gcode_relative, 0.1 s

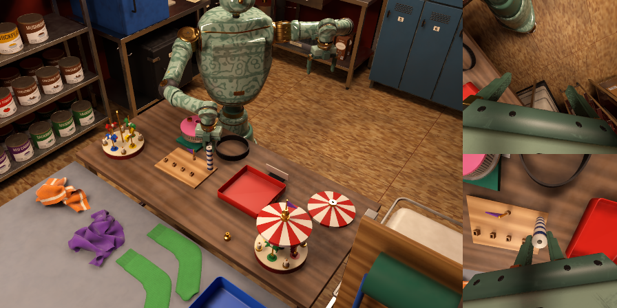R 561 -227 136, -1 0 -100, 38 93 0, 27. L 327 357 342, 0 0 -100, 0 100 0, 110. Base. Camera 1998 -425 1352, -74 15 -65, 20 98 1

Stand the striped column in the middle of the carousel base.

T1 G91 G1 X0.5 Y0.1 Z7.3 A0.0 B0.0 C0.0 S0.0
